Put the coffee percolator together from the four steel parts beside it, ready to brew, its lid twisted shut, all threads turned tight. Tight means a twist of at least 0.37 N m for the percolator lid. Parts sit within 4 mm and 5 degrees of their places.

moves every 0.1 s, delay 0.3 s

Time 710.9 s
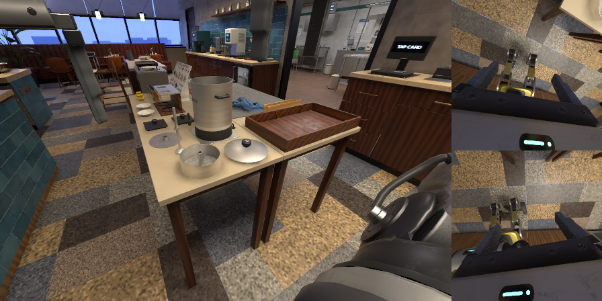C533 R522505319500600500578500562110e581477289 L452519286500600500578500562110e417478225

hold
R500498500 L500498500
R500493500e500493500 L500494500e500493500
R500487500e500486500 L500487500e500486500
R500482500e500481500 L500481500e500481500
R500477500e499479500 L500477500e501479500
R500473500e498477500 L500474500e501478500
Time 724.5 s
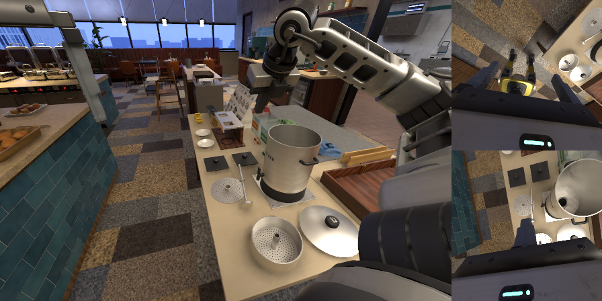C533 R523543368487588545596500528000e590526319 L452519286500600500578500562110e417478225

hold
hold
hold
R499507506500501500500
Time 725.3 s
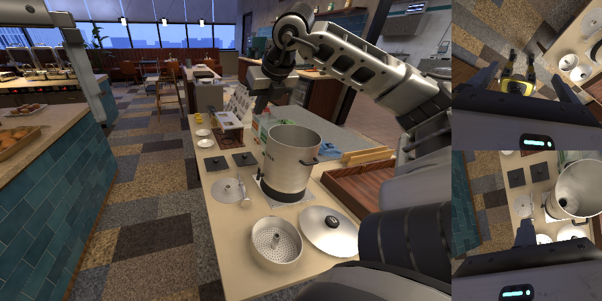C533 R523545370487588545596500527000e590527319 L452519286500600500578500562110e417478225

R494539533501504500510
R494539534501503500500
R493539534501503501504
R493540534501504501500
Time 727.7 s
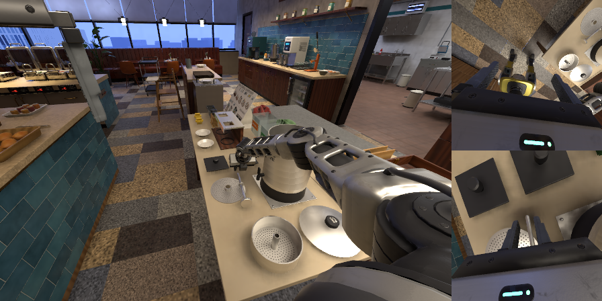C533 R517636419495587550600500509030e549553335 L452519286500600500578500562110e417478225

R500507501500500499496
R499513503
R499516504
R500517503
R500514502
R500511501
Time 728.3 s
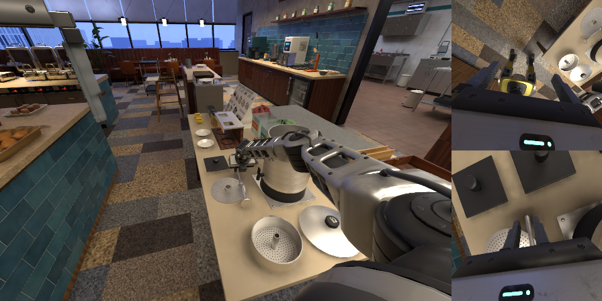C533 R517638420496587550600500509026e546556335 L452519286500600500578500562110e417478225

R500509501
R500509500
R500506500
hold
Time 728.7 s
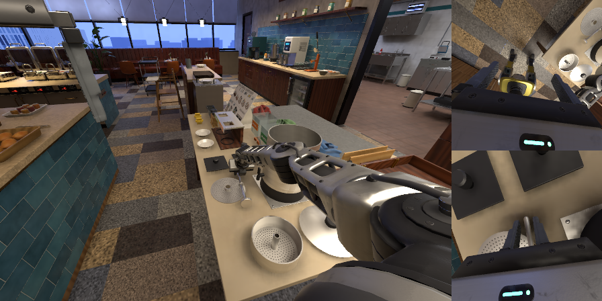C533 R517645421496587550600500509026e538564332 L452519286500600500578500562110e417478225

R500500500
R500500500500500500497
hold
R500500499500500500497
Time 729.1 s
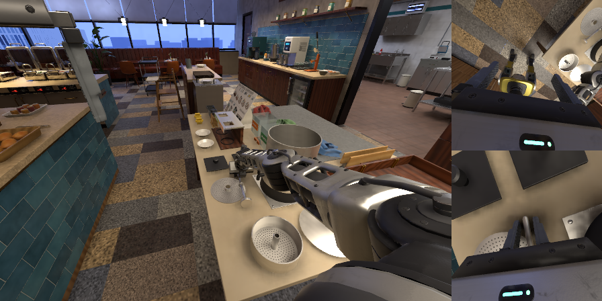C533 R517647421496587550600500510026e535566331 L452519286500600500578500562110e417478225

hold
R500500500500500500497
hold
R500500500500500500497
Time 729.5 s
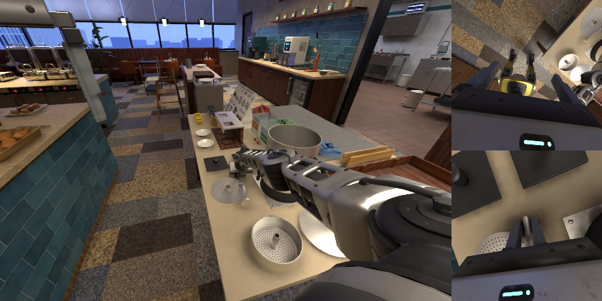C533 R517647420496587550600499510020e536566331 L452519286500600500578500562110e417478225

hold
R500499501500500500497
hold
hold
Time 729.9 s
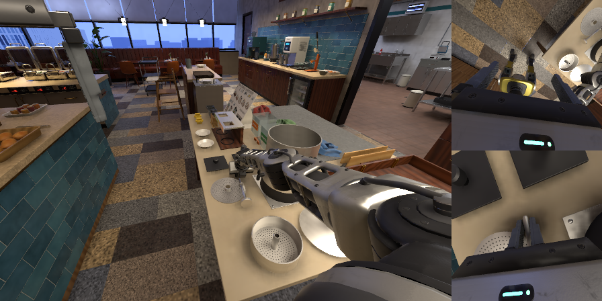C533 R517647420496587550600500510014e536566331 L452519286500600500578500562110e417478225

hold
R499495500
R499488499
R501480498
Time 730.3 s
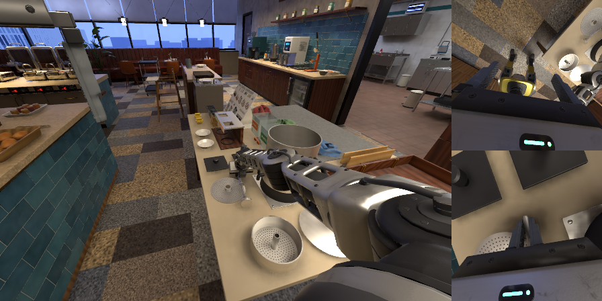C533 R517647421496587550600500510012e535566331 L452519286500600500578500562110e417478225

R502474495
R501468492499500500500e529466508
R501466489
R501465486
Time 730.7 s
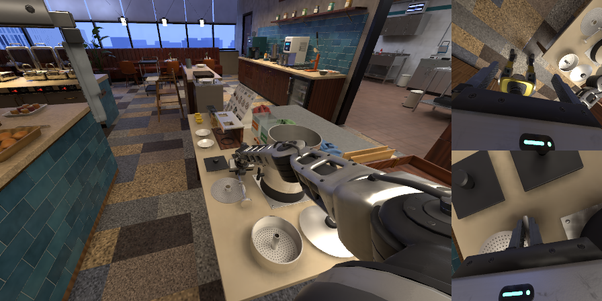C533 R517641420496587550600499509012e546556335 L452519286500600500578500562110e417478225

R502466483
R502467480499500500500
R502469478
R502472476499500500500
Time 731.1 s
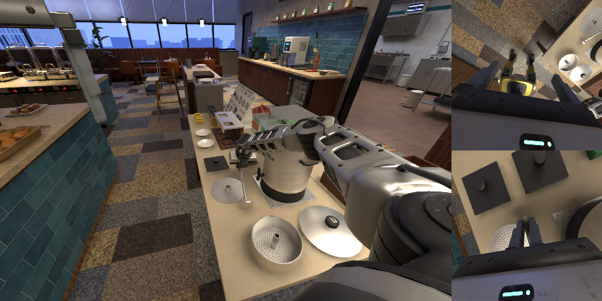C533 R517628416496587549600499509012e555546336 L452519286500600500578500562110e417478225

R502474473
R502476470499500500500
R503479469
R503482467499500500500
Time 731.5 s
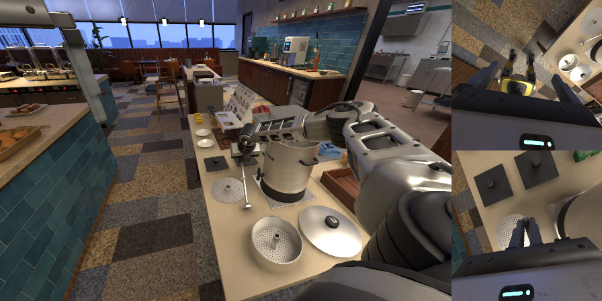C533 R519613405496587549600500509011e571536332 L452519286500600500578500562110e417478225

R503485466
R503488465499500500500
R503491464
R503494466
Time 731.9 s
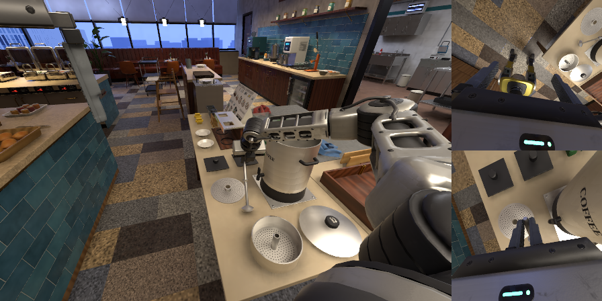C533 R520605392496587548600500509012e579535328 L452519286500600500578500562110e417478225

R503498470
R503500476498500500500
R502502481
R501502485
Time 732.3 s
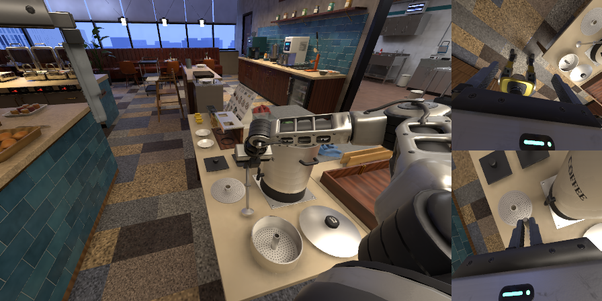C533 R521600375496588548600500509012e589535321 L452519286500600500578500562110e417478225

R501502489
R501502493
R501502495
hold
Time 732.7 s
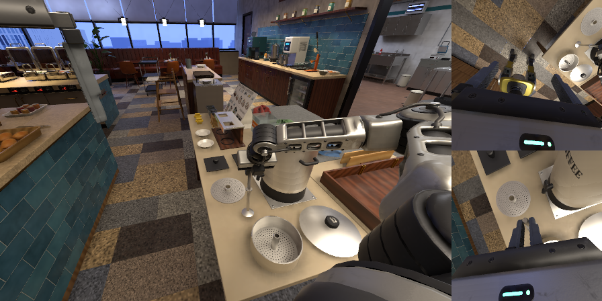C533 R522600368496588547600500509012e591535319 L452519286500600500578500562110e417478225

hold
hold
R500501496502500500497
R500501492505500500500
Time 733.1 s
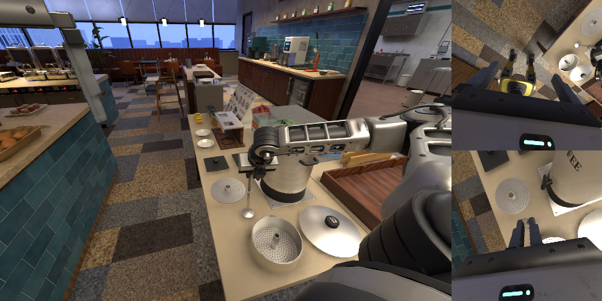C533 R522600366496588547600500509011e591536319 L452519286500600500578500562110e417478225

R501501491505500500500
R501501493504500501525
R500500496503500501500
R499500498501500500500
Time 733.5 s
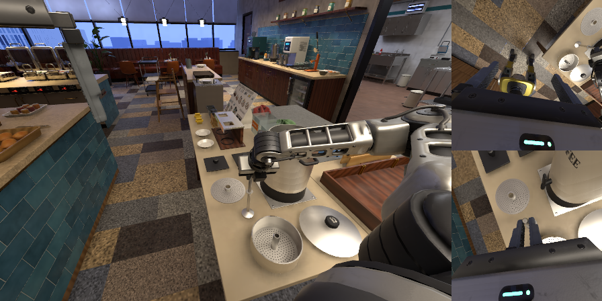C533 R522600363496586551600499509011e592536318 L452519286500600500578500562110e417478225

hold
R500500500
R501501502497500500500
R500501504495500500500
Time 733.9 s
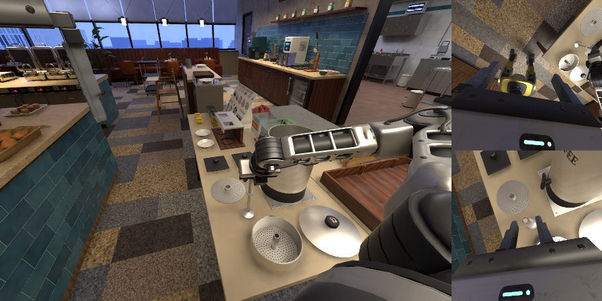C533 R522601362496584554600500509036e593536317 L452519286500600500578500562110e417478225

R499500504495500500500
R500500503496500499500
hold
R500500501499500500500
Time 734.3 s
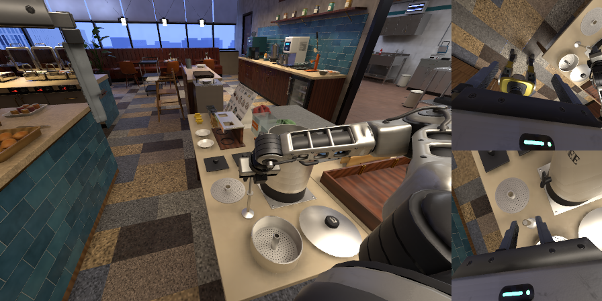C533 R522601363496587550600500509036e592536317 L452519286500600500578500562110e417478225

hold
hold
hold
R500505502500500500497
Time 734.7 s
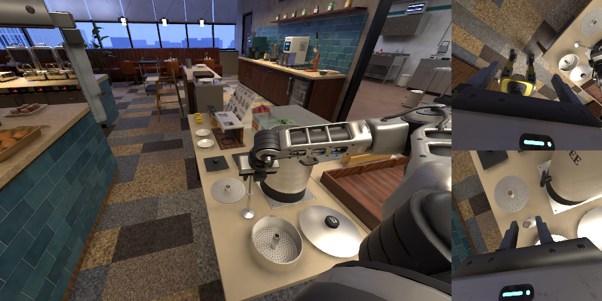C533 R522601363496588547600500509036e592536318 L452519286500600500578500562110e417478225

R500510505
R500511506
R499509505
hold
R500502501
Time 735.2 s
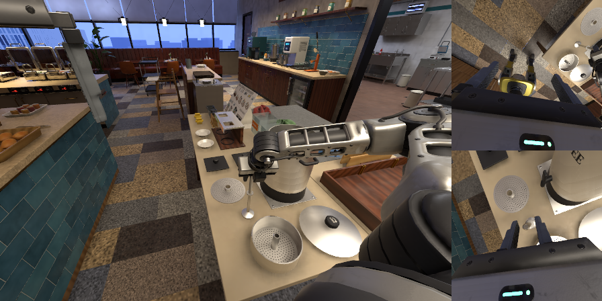C533 R522603365496588547600500509033e591536319 L452519286500600500578500562110e417478225

R500500500
R500500500500500500467
hold
hold
